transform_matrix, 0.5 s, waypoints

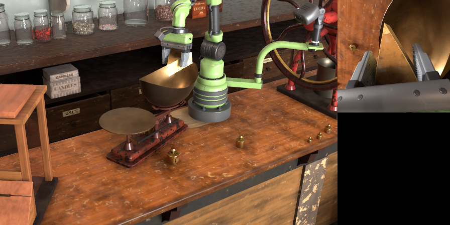R 229 -119 303, 20 -5 -98, -33 -94 -2, 60. Camera 1767 87 890, -88 -13 -45, -15 99 2
matrix: 0.924 -0.327 0.200 0.229 -0.324 -0.945 -0.047 -0.119 0.204 -0.022 -0.979 0.303; gripper: 0.060

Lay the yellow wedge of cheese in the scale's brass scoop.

matrix: 0.887 -0.444 0.124 0.203 -0.440 -0.896 -0.060 -0.160 0.138 -0.001 -0.990 0.197; gripper: 0.058
